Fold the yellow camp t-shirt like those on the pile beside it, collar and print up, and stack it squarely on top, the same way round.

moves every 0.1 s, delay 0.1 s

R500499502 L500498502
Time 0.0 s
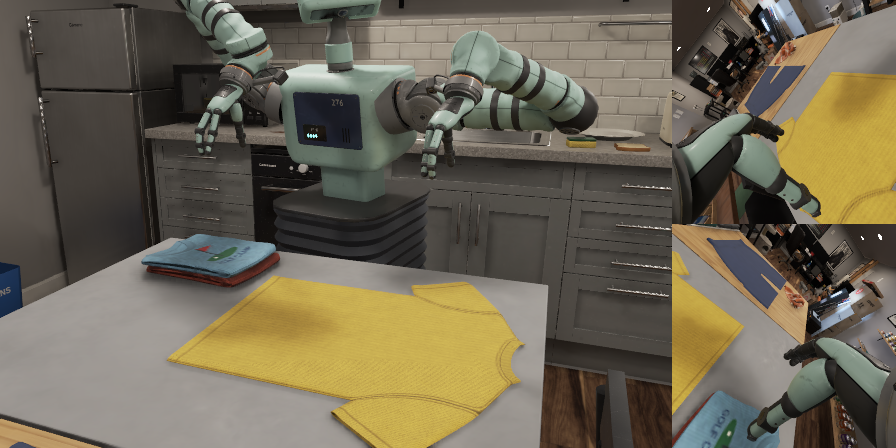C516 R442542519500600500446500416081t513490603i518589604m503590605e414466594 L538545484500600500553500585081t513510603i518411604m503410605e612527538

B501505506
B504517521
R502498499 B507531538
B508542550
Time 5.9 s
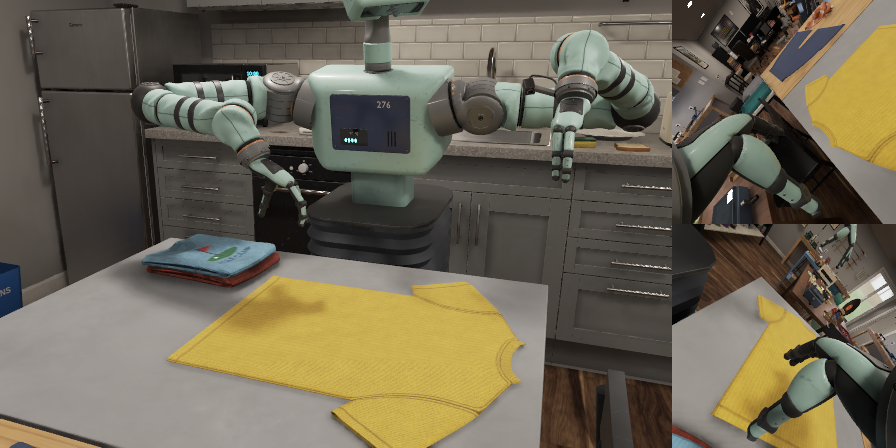C516 R469576518499600500586500450081t513490603i518589604m503590605e392526575 L585545478500600500534500594081t513510603i518411604m503410605e646527546

hold
hold
R500501502t500505501i500495501m500495500 L497502504500504500500t500495501i500505501m500505500
R500502502500500499500t500510501i500490501m500489500 L494507507500507500500t500490501i500510501m500511500
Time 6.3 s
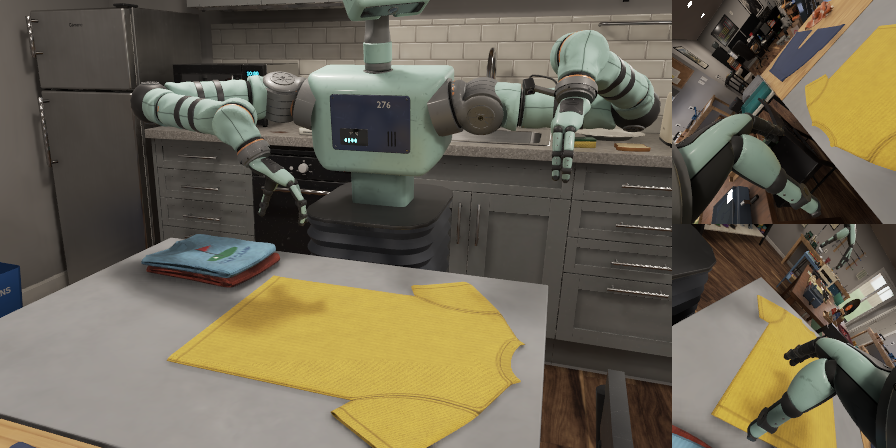C516 R469576518499600500587500450081t513490604i518588605m503589605e392526575 L585546479500600500537500593081t513510604i518412605m503411605e646527546

R500503501t500511501i500488501m500488500 L493510508500509500500t500489501i500512501m500512500
R499504501t500513500i500488500m500488500 L492511508500511500500t500487500i500512500m500512500
R499504501t500512500i500489500m500488500 L491512509500512500500t500488500i500511500m500512500
R500505501t500503500i500499500m500499500 L491513510500512500500t500497500i500501500m500501500
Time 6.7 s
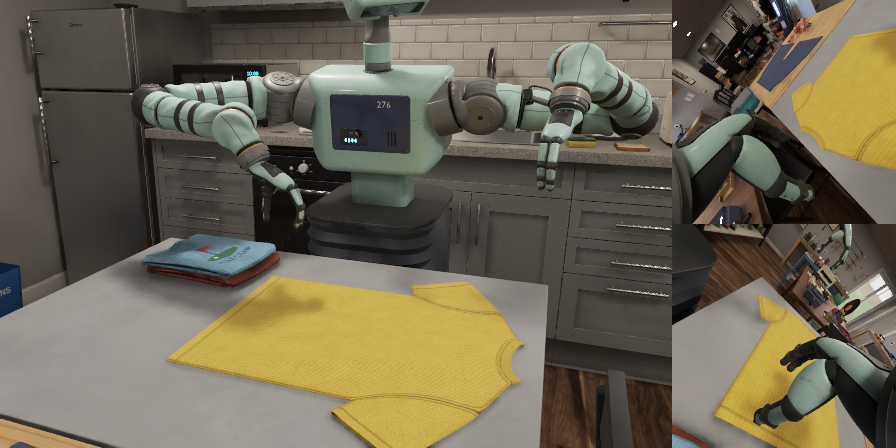C516 R469578518500600500587500450056t513505605i518573606m503574605e392528576 L581552482500600500551500586056t513495605i518427606m504426605e646532547

R500505502t501516499i500490499m500494499 L490514511500513500500t501484499i500510499m500506499
R500505502t500504500i500497500m500496500 L489515511500514500500t500496500i500503500m500504500
R500506501t500511499i500494499 L488516511500515501500t500490499i500506499
R500506501t499497500i500501500 L488517512500516500500t499503500i500499500
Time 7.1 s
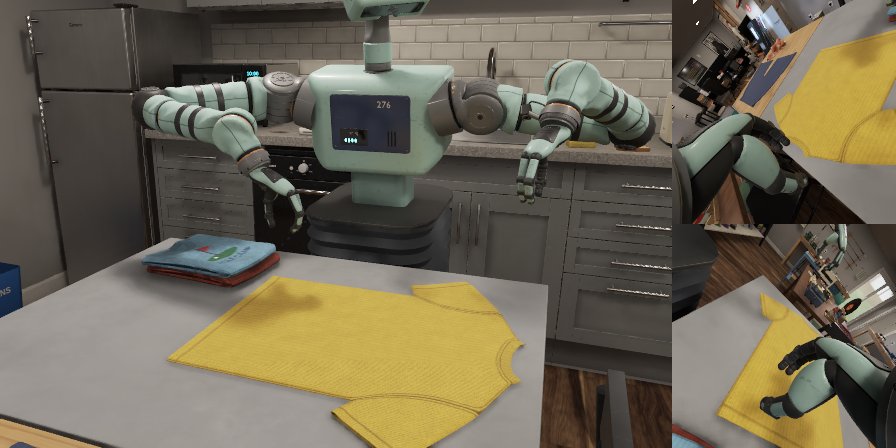C516 R469581519500600500587500450041t513514604i518567605m504569605e392530575 L577559486500600500568500573041t513486604i518433605m504431605e646538548

R500506501 L488517512500516500500
R500506501 L488517512500517500500
R500507501t500498500 L487518513500517500500t500502500e495519497
R499507501 L487518513500517500500e495517496
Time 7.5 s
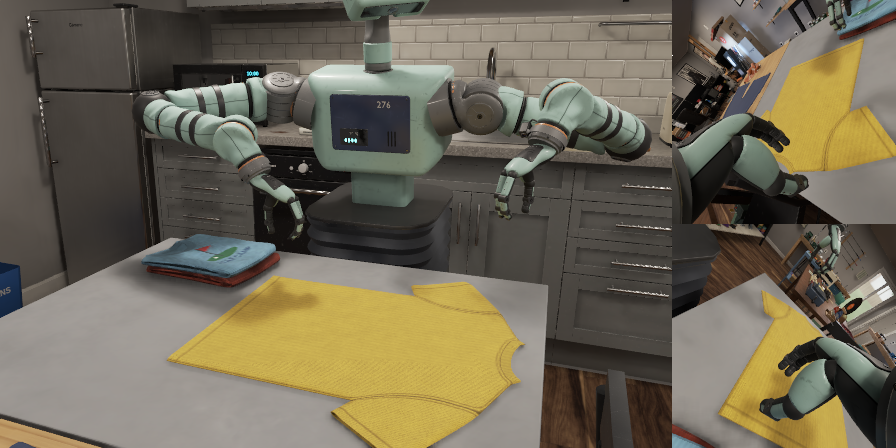C516 R469585519500600500587500450044t512511604i518568605m504568605e392532575 L571568491500600500584500553044t512489604i518432605m504432605e645545547

R499507502 L487518513500517500500e495515496
R500507502 L487518512500517500500
R500506501 L488518512500517500500
R500506501 L488518513500516501500
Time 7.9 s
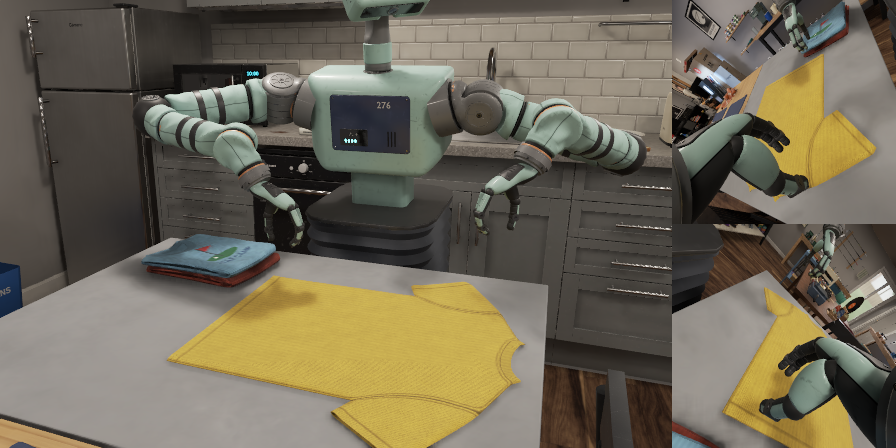C516 R469588519500600500587500450044t513511604i518568605m504568605e392534575 L566576496500600500596500530044t512489604i518432605m504432605e642551546

R500506501 L488518513500516501500
R500506502 L488517512500516500500
R500506501 L488516511500515500500
R500506501 L489516511500514500500
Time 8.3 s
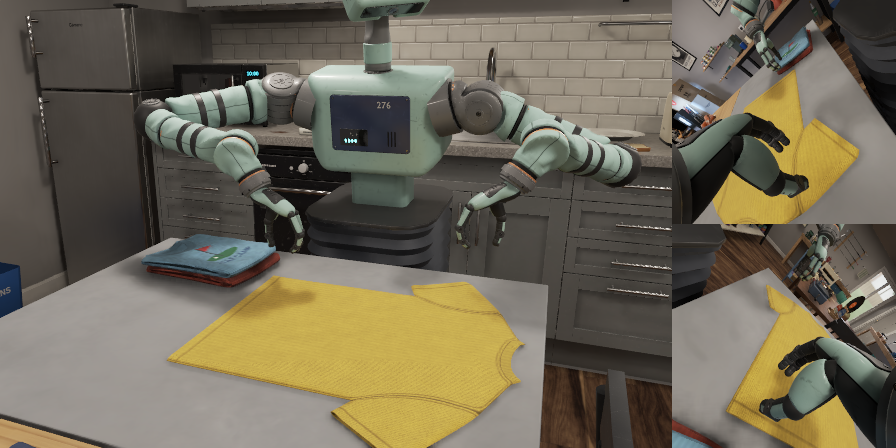C516 R469592519500600500587500450044t513511604i518568605m504568605e393536575 L560585501500600500600500506044t512489604i518432605m504432605e639557543

R500505501 L490514510500514500500
R500504501 L490513509500513500500e490513492
R500504501 L491512509500512500500e490512494
R500504501 L492511509500511500500e492510495
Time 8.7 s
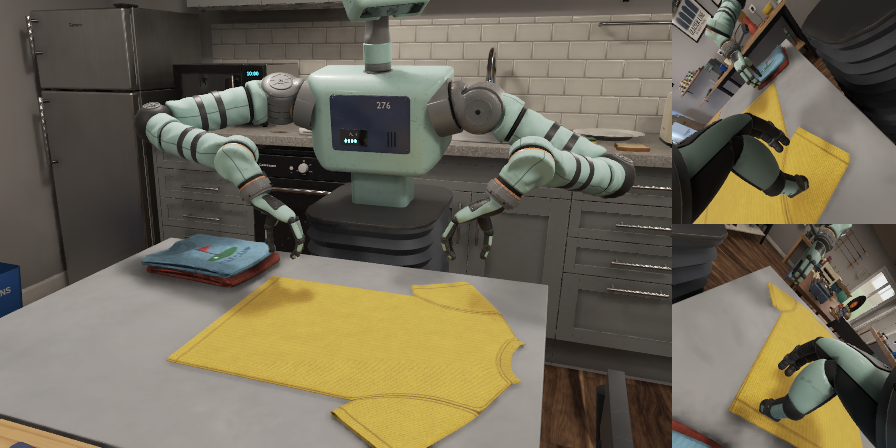C516 R469594519500600500586500450044t513511604i518568605m504568605e393538575 L556592505500600500599500485044t512489604i518432605m504432605e636562541

R500503502 L493510508500509500500
R500503502 L494508506500508500500
L497504504
hold
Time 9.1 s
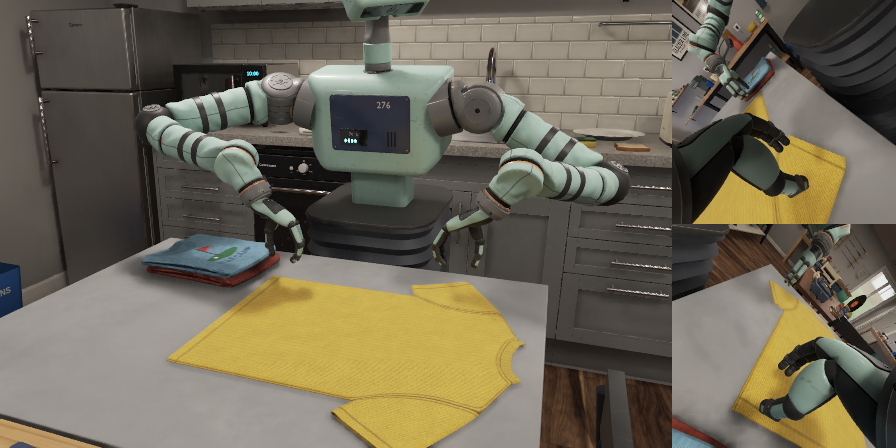C516 R469596519500600500586500450044t513511604i518568605m504568605e393539576 L553596507500600500597500474044t512489604i518432605m504432605e633565539

L500498502500500500500
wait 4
L500498501
hold
hold
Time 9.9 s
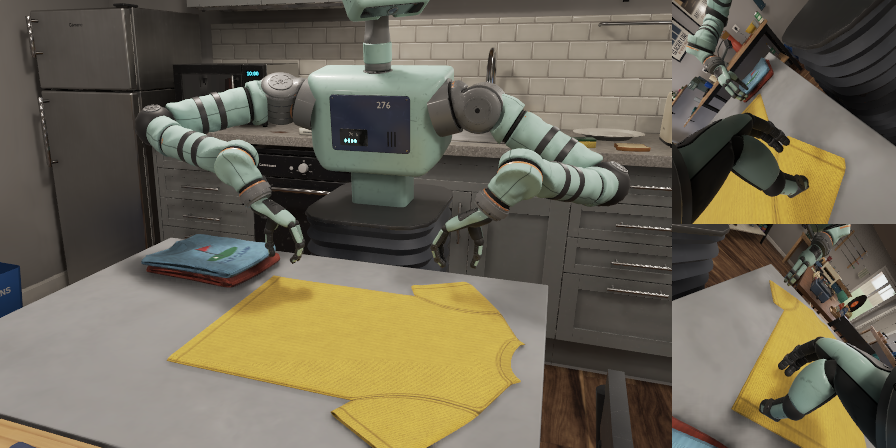C516 R469596519500600500587500450044t513511604i518568605m504568605e393539576 L553595507500600500597500474044t512489604i518432605m504432605e634565539

L500498501
hold
R500501501 L501501501
R501505501 L501505502
R501508502 L500508502
R501511502 L501511502
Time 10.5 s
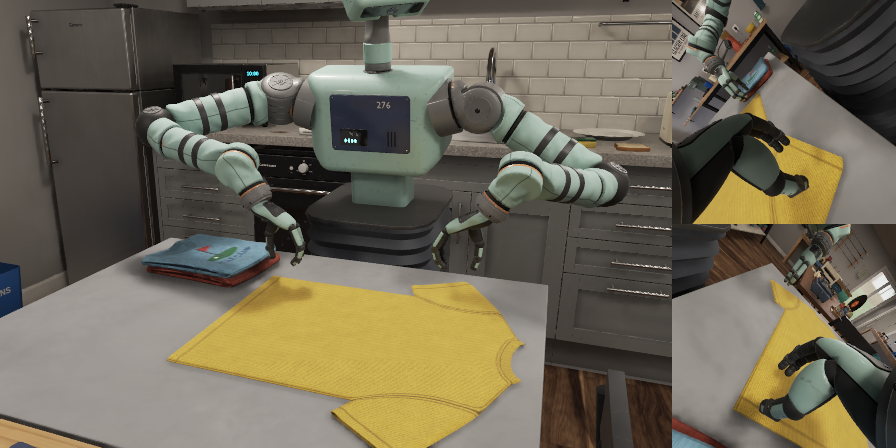C516 R469598519500600500587500450044t513511604i518568605m504568605e393541576 L553598507500600500597500474044t512489604i518432605m504432605e633566540

R501512501 L501512502
R501512501 L501512502
R501511502 L501512501
R501509502 L500510502
